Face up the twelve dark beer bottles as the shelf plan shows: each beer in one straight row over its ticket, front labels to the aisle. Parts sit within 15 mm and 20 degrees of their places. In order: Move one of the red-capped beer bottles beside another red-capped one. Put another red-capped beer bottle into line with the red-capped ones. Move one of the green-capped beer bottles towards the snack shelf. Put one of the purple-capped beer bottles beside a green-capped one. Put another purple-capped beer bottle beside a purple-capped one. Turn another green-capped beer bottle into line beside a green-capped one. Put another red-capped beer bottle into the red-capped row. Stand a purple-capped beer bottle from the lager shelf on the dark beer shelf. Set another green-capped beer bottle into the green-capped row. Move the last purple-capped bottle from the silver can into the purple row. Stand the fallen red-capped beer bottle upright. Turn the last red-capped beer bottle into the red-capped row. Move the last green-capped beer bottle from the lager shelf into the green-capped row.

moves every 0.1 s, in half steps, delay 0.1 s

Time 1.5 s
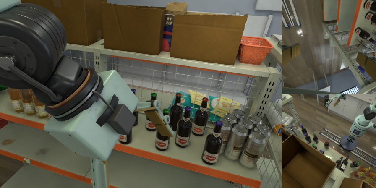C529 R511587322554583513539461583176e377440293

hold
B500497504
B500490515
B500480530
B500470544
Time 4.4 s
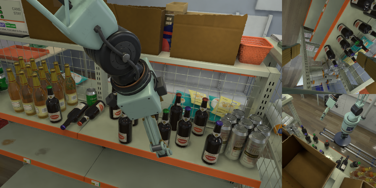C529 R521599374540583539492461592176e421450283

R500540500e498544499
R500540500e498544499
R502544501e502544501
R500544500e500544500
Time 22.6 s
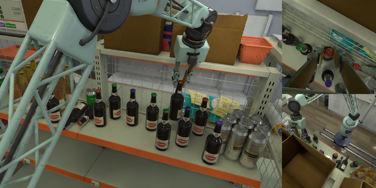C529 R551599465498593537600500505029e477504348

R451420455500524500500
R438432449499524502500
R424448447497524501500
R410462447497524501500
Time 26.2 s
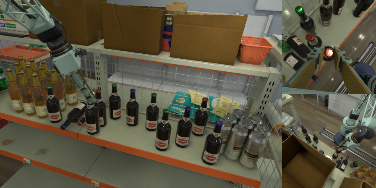C529 R445618452537593510526500404029e414486338

R500504506
R503504505
R503504505
R501506504
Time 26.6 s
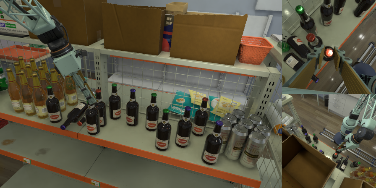C529 R445619453537593510526500403029e414487340

R499504502
R500506500500500500523
R500504500
hold
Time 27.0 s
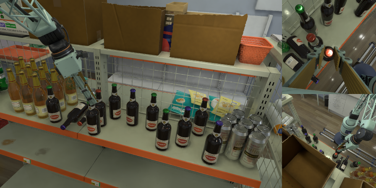C529 R445621454537593510526500403039e414487341

hold
hold
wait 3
R500484500
R500468500
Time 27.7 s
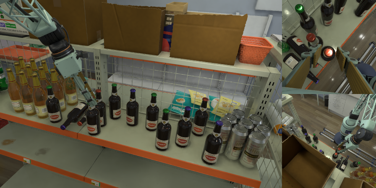C529 R445621454537593510526500404052e414487341

R500448500500494500500
R502444501500488500500
R515448500500480500500
R530460505500474500500
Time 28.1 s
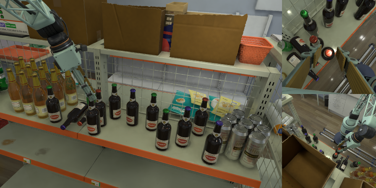C529 R445612454536593512530500405052e414485336

R549476511500466500500
R565484514501462498500
R584488514501458498500
R598494516503458499500
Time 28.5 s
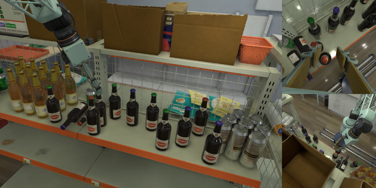C529 R456606455532593520554499416052e420483329

R607498519503458499500
R607498519503458499500
R603498520503458499500
R603500518503458497500
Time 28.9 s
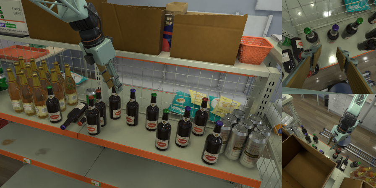C529 R478605459524593529577500436052e430483329

R600500517503460497500
R597500518503462497500
R599500518503462499500
R602502517504460499500
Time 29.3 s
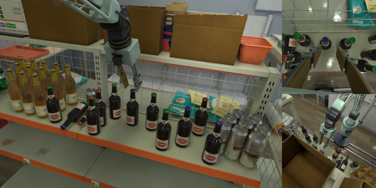C529 R498605462515592535592500461052e441486333

R593504517504464499500
R581504515503468497500
R563506513503476497500
R548508509503482497500
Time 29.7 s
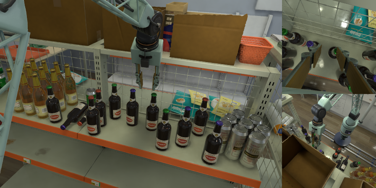C529 R514605465506592538599501483052e451490337

R529508503503490499500
hold
R502500501501500498500
hold
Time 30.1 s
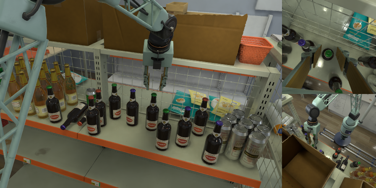C529 R521607466502592540600501493052e457493339

hold
R501512498
R500532500
R501550503
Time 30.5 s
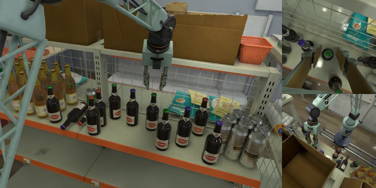C529 R521608466503592540600500492052e457493340

R501558503
R500548500
R500536500501500498460
R500520500501500498460
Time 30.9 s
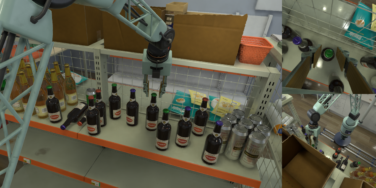C529 R521619466503592540600500492052e458495343

R501512498500500500460
R501506498500500500460
R500502500500500500467
hold
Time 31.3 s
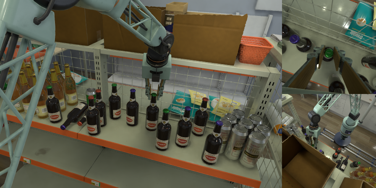C529 R521621466503592540600500492029e459495343

hold
hold
hold
R509492505
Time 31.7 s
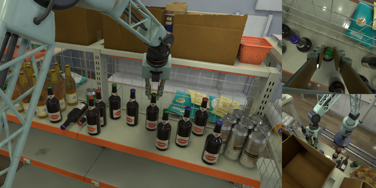C529 R521621466503592540600500492029e459495343

R519482512
R535474522500504500500
R546470527503510499500
R549478530503514499500
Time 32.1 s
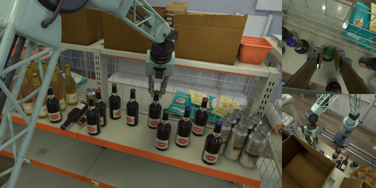C529 R526618469503592538600501491029e461497345

R547486530503518497500
R547494530503522497500
R545498529503522497500
R537500522503518499500
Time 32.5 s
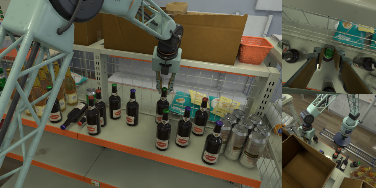C529 R536616475509592538597500478029e465501350

R528504517503512499500
R514502509503506499500
hold
hold
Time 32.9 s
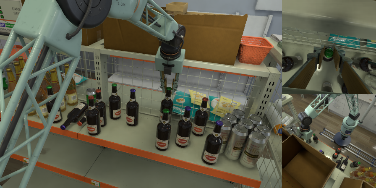C529 R542618478512592538596500470029e467504353

hold
hold
R501500503
R501502504
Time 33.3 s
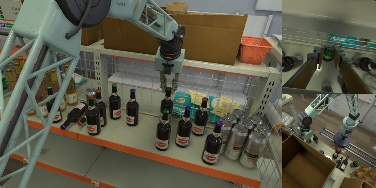C529 R542618478512592538596500470029e467504354

R503506505
R501504504
R503504505
R501504504
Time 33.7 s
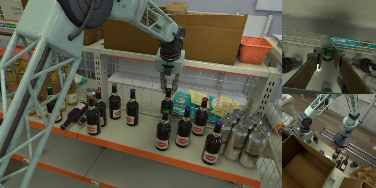C529 R542620479512592538596500470029e468505355

R501504503
R499506502500500500522
hold
hold
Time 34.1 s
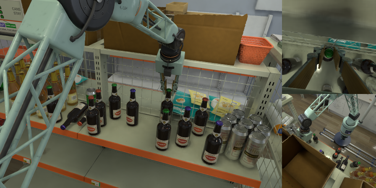C529 R542621480512592538596500470039e469505356

hold
R501502498
hold
hold
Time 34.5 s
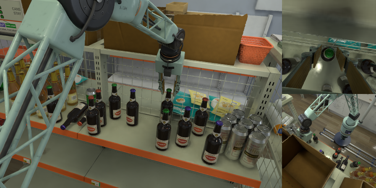C529 R542621480512592538596500470052e469505356

hold
R500484500
R500468500
R500448500500502500500
R496444501500506500500
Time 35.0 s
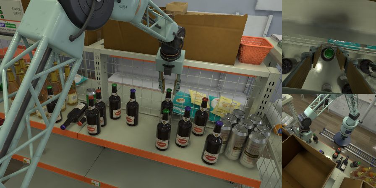C529 R542616480512592538596499470052e468504354

R484450499502508501500
R468462496502510501500
R447474494503514499500
R429482492501516498500
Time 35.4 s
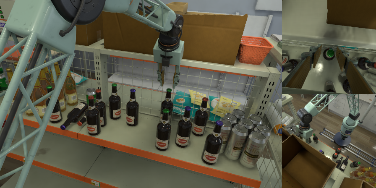C529 R538607479514591538593500464051e462500351

R407490490501516498500
R393494487500516500500
R385496487500516500500
R385498485500516500500
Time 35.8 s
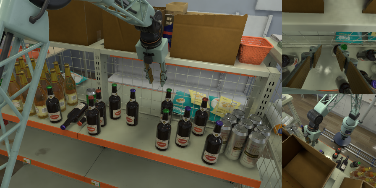C529 R522605478519590538589500455052e452494346

R399502487500514500500
R417504491499512502500
R439506494499508502500
R458508495497506501500
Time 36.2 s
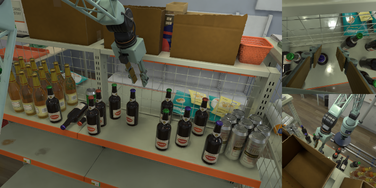C529 R500605476525589537584499445052e439489341

R478504497
R492504500
hold
hold
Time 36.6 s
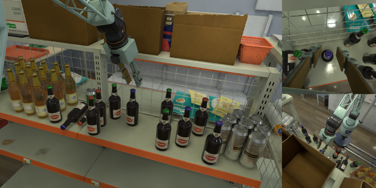C529 R494606475526590536582499443052e436489341

R502520501
R502540501501500503500
R499558502
R500556500
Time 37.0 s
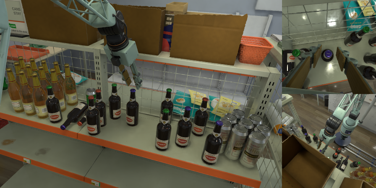C529 R495610475525590536582500443052e437489342

R498542499
R500532500500500500460
R500516500500500500460
R500510500500500500460
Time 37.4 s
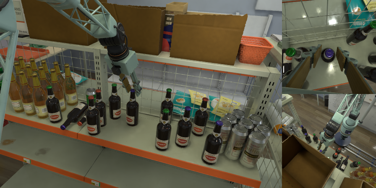C529 R494620475525590536582500443049e439491345

R501504498500500500460
R501500498500500500470
R500500500
hold
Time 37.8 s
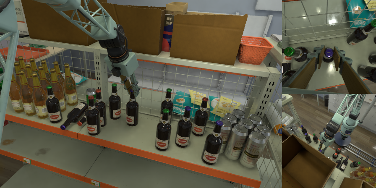C529 R495621475525590536582500443029e439491345

hold
hold
R508490502
R518482508498498499500
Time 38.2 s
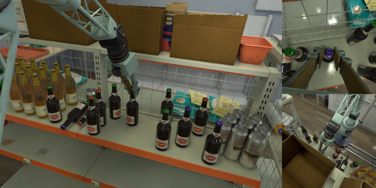C529 R495621475525590536582500443029e439491345

R532474512500494500500
R539470514502490501500
R550476516503486499500
R559482520503482499500
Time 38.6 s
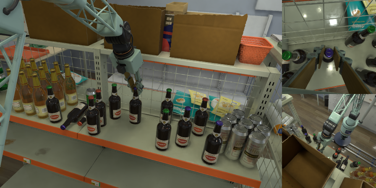C529 R500618477522591536584500446029e442492347

R564494524503476499500
R564496522503472499500
R557496520503472497500
R545500516501476496500
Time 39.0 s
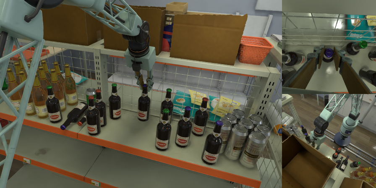C529 R514616482514591540593502464029e453497351

R534504513501482496500
R523506507501490498500
R513502504503496499500
R504496499
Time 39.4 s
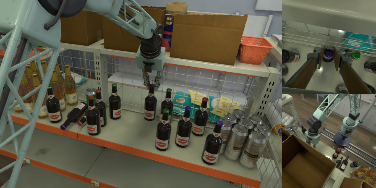C529 R521618485510590542597501475029e458500353

hold
hold
R499500502
R501502504
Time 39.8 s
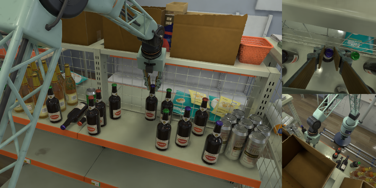C529 R521618485511590542597500475029e457500353

R501506504
R501504504
R501504504
R503504505
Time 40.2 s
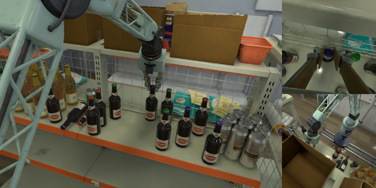C529 R521619486511590542597500475029e458500354

R501506503
R500508500500498500522
hold
R500502500500500500500
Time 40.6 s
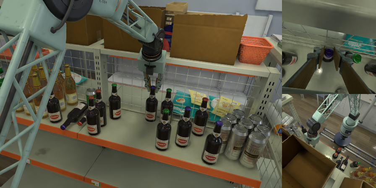C529 R521621487511590542597500475029e459501355

hold
hold
hold
hold
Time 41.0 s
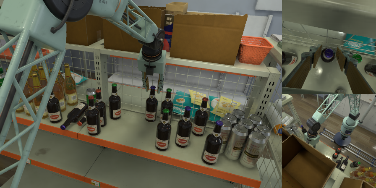C529 R521621487511590542597500475052e459501355

hold
R500484500
R500468500
R499448497500502500500
R501444496498504499500
R509448490498506499500
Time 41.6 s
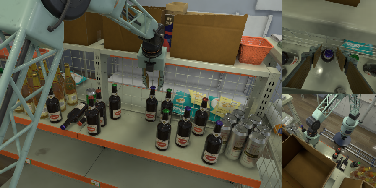C529 R521615486511590542597500475052e458500354

R517460478497508501500
R528474463497510501500
R538482451496512501500
R549492438496512501500
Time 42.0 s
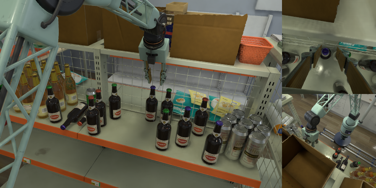C529 R525606481513591540595500468052e457497348

R558496428495514503500
R561496419495514503500
R563498419496514501500
R562500421494514500500
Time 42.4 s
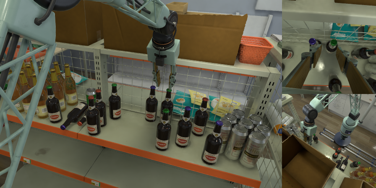C529 R537605466515592537592501460052e460494340

R561498420494514500500
R562500421493514502500
R561502420494512500500
R553504431494512500500
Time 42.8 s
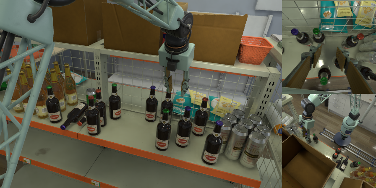C529 R548605451517593534588501452052e462492335

R543506442494510500500
R534506458496508501500
R524508472496506501500
R511504485
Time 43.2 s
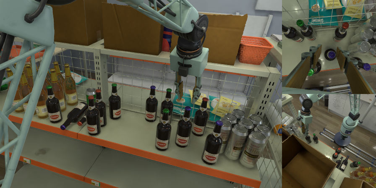C529 R557606439518594531584501447052e465492331

R504502495
hold
hold
R500520500
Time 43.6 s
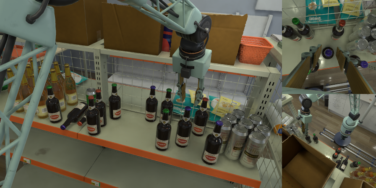C529 R558607437518594529584501445052e465492330

R500540500
R502556501
R501556498
R499544497501500498500
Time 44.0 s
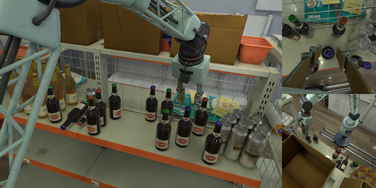C529 R558615437518594529584500445052e467493333

R498532499501500498460
R498516499500500500460
R500510500500500500460
R502504501500500500461
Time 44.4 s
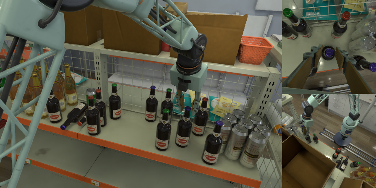C529 R558620437519594529584500445038e468494333

hold
hold
hold
hold
